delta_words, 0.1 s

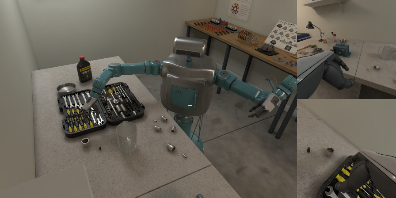R -348 865 1017, 13 98 -16, -81 1 -59, 37, tips 15 11 124, 15 82 126, 6 44 74. L 519 664 831, -56 79 26, 42 0 91, 17, tips 15 -24 124, 15 -70 126, 7 -43 74. Base. Camera 1807, 0 57 82, 100 -1 0

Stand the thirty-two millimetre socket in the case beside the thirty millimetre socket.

R left 10 near 28 tipnear 7 cw 3 tipright 5 close 1t500500500i500500500m500500500 L right 0 close 1t500500500i500501500m500500500 B500500500
